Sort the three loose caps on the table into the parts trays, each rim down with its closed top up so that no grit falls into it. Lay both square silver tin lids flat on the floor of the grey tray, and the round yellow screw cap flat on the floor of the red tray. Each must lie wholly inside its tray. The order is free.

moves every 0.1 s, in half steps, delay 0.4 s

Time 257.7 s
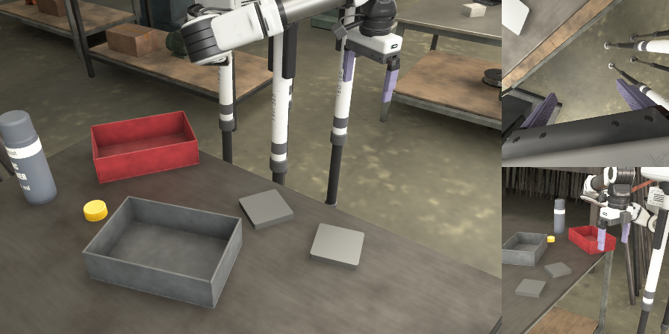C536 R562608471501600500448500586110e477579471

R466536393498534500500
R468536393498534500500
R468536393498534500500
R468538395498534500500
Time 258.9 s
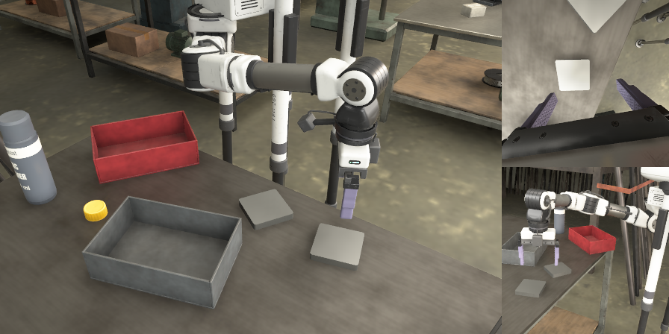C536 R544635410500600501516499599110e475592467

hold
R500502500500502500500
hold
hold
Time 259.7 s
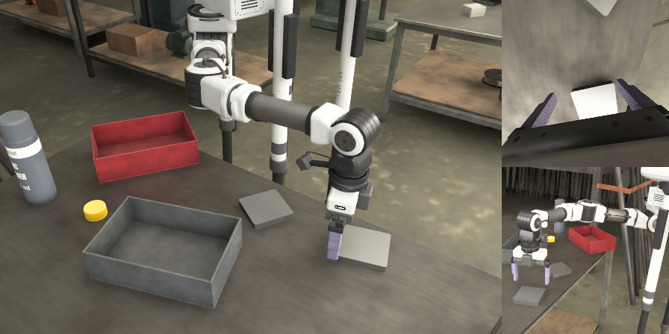C536 R542651404500600500534500594110e476601465

R554512493500498500489
R536524495
R520532499
R506530499
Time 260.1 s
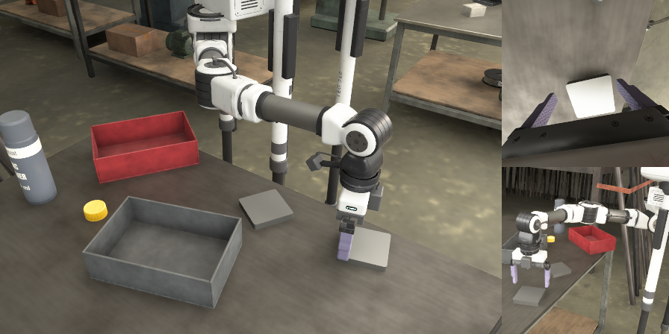C536 R548651403500600500533500594110e482601466

R502522500
R500512500
hold
hold
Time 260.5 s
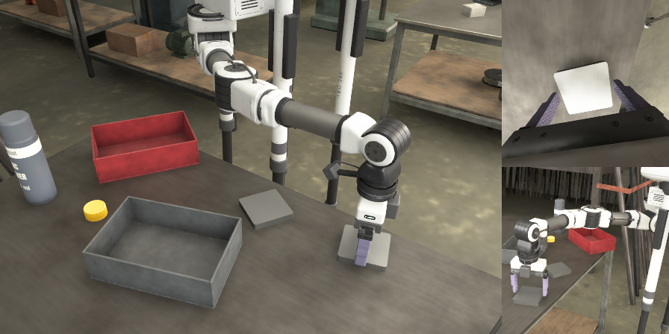C536 R555656403500600501533499595099e492604467

R500500500500500500482
hold
hold
hold
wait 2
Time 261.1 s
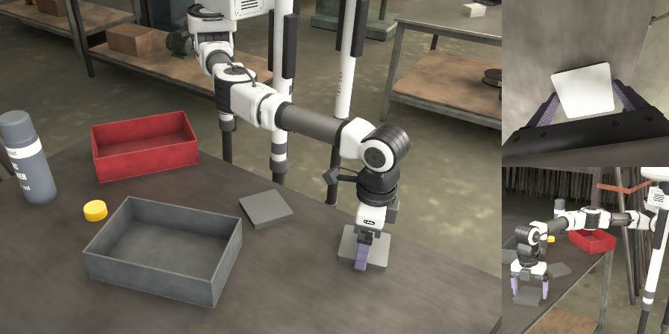C536 R555659403500600500533500595099e491605467

R500498500
R500488500
R500474500
R500458500
R500450500
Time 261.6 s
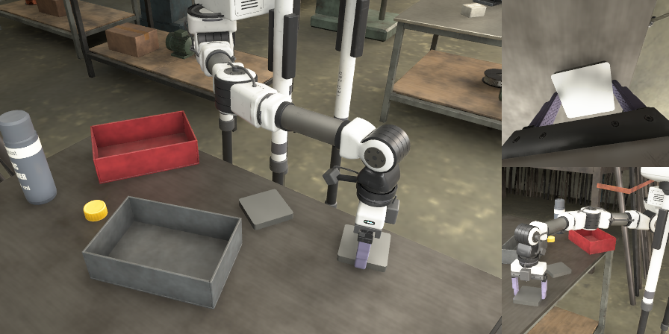C536 R555659403500600500532500595091e491605467

R500450500
R500460500
R502476500
R500490500
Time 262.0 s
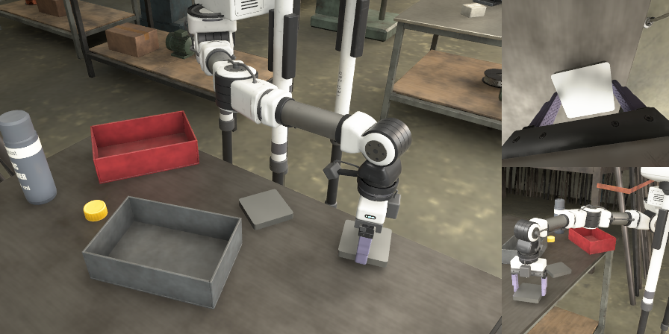C536 R555654403500600500533500595091e492603467

hold
hold
hold
hold
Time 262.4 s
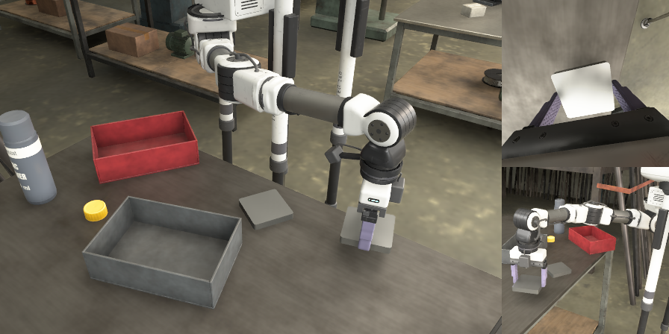C536 R555646403500600500532500595091e494599468

hold
R500502498
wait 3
R494470499
R484440498
